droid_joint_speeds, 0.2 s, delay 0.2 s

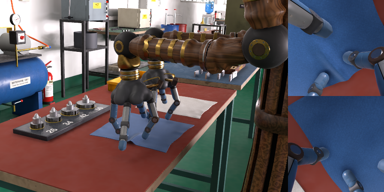R joints 12 -19 -27 107 -8 -97 1, 349 -107 23, -11 -3 -99, 97 22 -11, 45, tips 0 -31 179, 146 0 157, -2 34 179, -145 0 159. L joints 10 -20 -23 108 -5 -96 24, 344 108 22, -11 -3 -99, -97 -22 11, 43, tips 0 31 179, 145 0 158, 1 -32 179, -145 0 159. Torso joints 600. Base. Camera -106 1048 424, 40 -88 -26, -91 -42 4

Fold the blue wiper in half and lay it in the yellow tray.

[-0.27, -0.07, 0.18, 0.06, 0.04, 0.03, 0.10, 0.79, 0.000, 0.000, 0.000, 0.000, 0.000, 0.000, 0.005, -0.006, -0.001, 0.000, 0.000, 0.000, -0.16, -0.09, 0.11, 0.06, 0.01, 0.04, 0.05, 0.79, 0.000, 0.000, 0.000, 0.000, 0.000, 0.000, -0.002, 0.006, 0.001, 0.000, 0.000, 0.000, 0.001, 0.000, 0.000, 0.00]
